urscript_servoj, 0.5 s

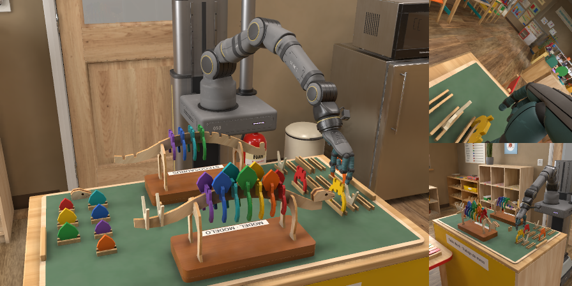R joints -21 52 -15 66 5 27 13, 669 126 112, -1 0 -100, 100 -1 -1, 37, tips 13 6 105, 12 74 106, 5 36 62. Torso joints 498. Base. Camera 1583 -530 653, -87 30 -39, 32 95 0
servoj([-0.3712, 0.9144, -0.2571, 1.1569, 0.0830, 0.4641, 0.2212])
rq_move(139)
set_thumb([0.013, 0.006, 0.105])
set_index([0.012, 0.074, 0.106])
set_middle([0.005, 0.036, 0.062])
set_torso([0.498])
set_base([0.000, 0.000, 0.0000])

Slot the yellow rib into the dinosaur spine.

servoj([-0.3711, 0.9230, -0.2562, 1.1583, 0.0849, 0.4500, 0.2219])
rq_move(138)
set_thumb([0.012, 0.006, 0.105])
set_base([0.000, 0.000, -0.0002])
